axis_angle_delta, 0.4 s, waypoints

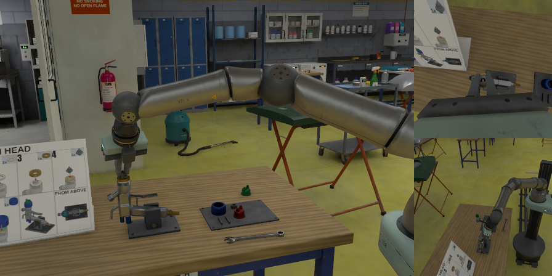R 781 -224 1038, 25 -43 -87, -86 -52 1, 12. Base. Camera 490 720 1383, 5 -96 -26, -100 -5 -2

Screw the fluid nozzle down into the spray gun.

position: 0.0 0.0 -0.1; rotation: 0.02 -0.02 -1.00 19.3; gripper: 1.0
